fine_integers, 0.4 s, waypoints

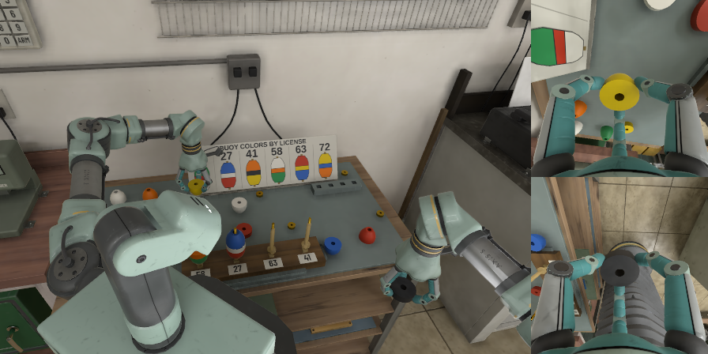R 450 -276 228, 0 0 -100, -96 -28 0, 48, tips 0 -32 146, 28 16 146, -28 16 146. L 529 428 135, 0 1 -100, 0 -100 -1, 48, tips 0 32 145, 27 -16 146, -28 -16 146. Base. Camera -85 -223 890, 66 40 -63, 54 -84 3
45035,-27611,22784,-25169,18779,-10,4841,0,-3172,14600,2836,1620,14586,-2799,1598,14618,52946,42764,13528,-31342,-23,6,4806,0,3168,14542,2712,-1640,14571,-2825,-1649,14555,0,0,0

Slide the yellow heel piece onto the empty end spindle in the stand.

45025,-27664,22780,-25156,18769,1,3292,0,-1260,13898,443,307,13488,-488,111,13519,54010,27770,18350,-31379,-8,45,3290,0,868,13642,-203,155,12970,260,71,12954,-2,25,-4
